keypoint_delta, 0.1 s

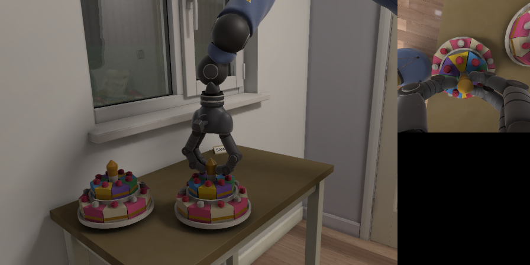R 21 315 803, -4 100 1, -85 -4 52, 22, tips 0 -24 159, 15 20 161, -15 22 160. Base. Camera 441, -1 25 97, 100 4 0

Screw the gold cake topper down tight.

R500500499486500509515501492t500506496i500496497m500494497 B500500500
